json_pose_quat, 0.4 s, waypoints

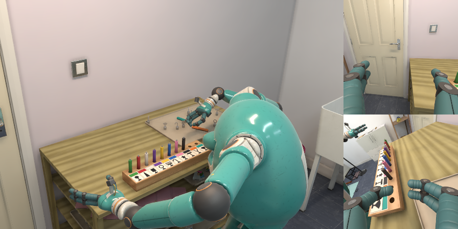R 281 -342 123, 51 68 -52, 64 -71 -30, 26, tips 0 -23 129, 12 21 130, -12 21 130. L 536 332 205, 83 -55 -5, -55 -83 -6, 126, tips 0 75 145, 12 -74 147, -12 -74 147. Base. Camera 102 1246 977, 16 -88 -45, -98 -19 3
{"right": {"position": [0.281, -0.342, 0.123], "rotation": [0.293, -0.838, -0.246, -0.390], "gripper": 0.026, "thumb": [0.000, -0.023, 0.129], "index": [0.012, 0.021, 0.130], "middle": [-0.012, 0.021, 0.130]}, "left": {"position": [0.536, 0.332, 0.205], "rotation": [0.177, 0.686, -0.230, 0.667], "gripper": 0.126, "thumb": [0.000, 0.075, 0.145], "index": [0.012, -0.074, 0.147], "middle": [-0.012, -0.074, 0.147]}, "base": [0.000, 0.000, 0.000]}

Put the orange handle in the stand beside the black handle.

{"right": {"position": [0.278, -0.453, 0.096], "rotation": [0.158, -0.978, -0.045, -0.132], "middle": [-0.012, 0.020, 0.130]}}
